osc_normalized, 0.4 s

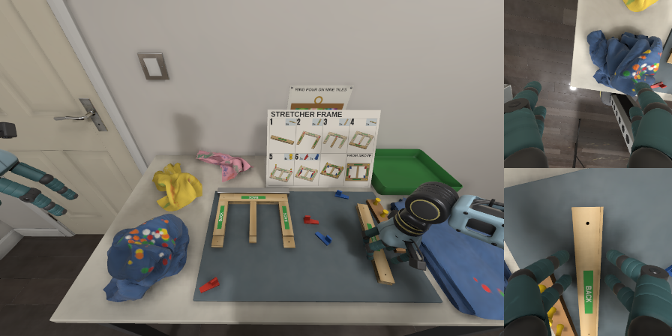R 313 -403 838, -1 0 -100, 32 95 0, 45, tips 18 -31 131, 19 31 131, -19 31 131, -19 -30 131. L 399 372 1083, 0 0 -100, 0 -100 0, 112, tips 19 66 131, 19 -66 131, -19 -66 131, -19 66 131. Base. Camera 135 -12 1358, 74 -11 -66, -14 -99 0

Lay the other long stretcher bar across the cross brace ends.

[0.000, -0.003, -0.043, 0.000, 0.000, 0.000, 0.19, 0.000, 0.000, 0.000, 0.000, 0.000, 0.000, 0.000, 0.000, 0.000, 0.000, 0.000, 0.000, 0.000, 0.000, 0.000, 0.000, 0.000, 0.000, -1.00, 0.000, 0.000, 0.000, 0.000, 0.000, 0.000, 0.000, 0.000, 0.000, 0.000, 0.000, 0.000, 0.000, 0.000, 0.000]
